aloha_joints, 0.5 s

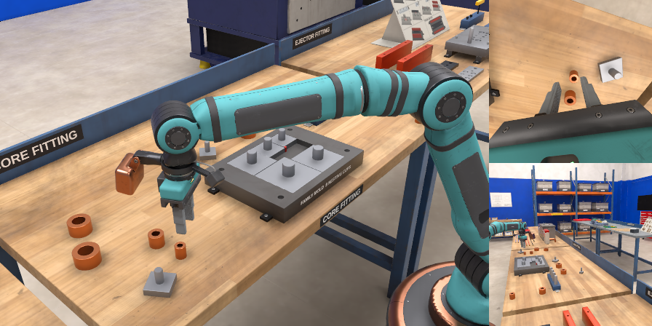R joints -55 22 72 0 86 28, 528 668 956, 0 -1 -100, -45 89 -1, 38. Camera -150 1231 1619, 57 -64 -51, -75 -66 -2
[-0.963, 0.379, 1.260, -0.007, 1.502, 0.497, 0.35]

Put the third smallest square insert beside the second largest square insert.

[-1.051, 0.522, 1.063, -0.003, 1.558, 0.489, 0.35]
